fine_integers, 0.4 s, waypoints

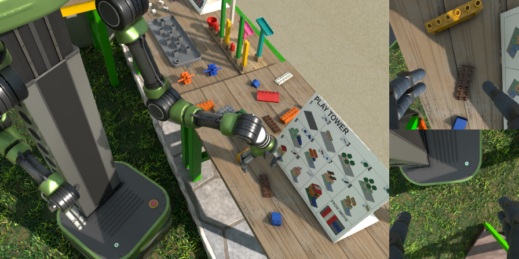R 72 -222 645, 0 0 -100, 100 0 0, 126, tips 0 -75 146, 12 74 147, -12 74 147. L 588 283 843, -1 -1 -100, 72 70 -1, 85, tips 0 52 146, 12 -51 147, -12 -51 147. Base. Camera 823 -417 1942, -37 50 -79, 80 60 0
7249,-22166,64453,-22191,-22205,6,12610,0,-7486,14559,1151,7368,14672,-1152,7368,14672,58814,28305,84320,-12233,-28885,211,8526,0,5173,14569,1151,-5065,14651,-1152,-5062,14669,0,0,0

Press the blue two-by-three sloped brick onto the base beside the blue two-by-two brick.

7258,-22217,64416,-22195,-22207,-15,12610,0,-7483,14560,1152,7361,14675,-1151,7361,14675,72956,17346,83636,-16217,-26942,40,8597,0,5248,14541,1151,-5102,14649,-1152,-5099,14667,6,12,4
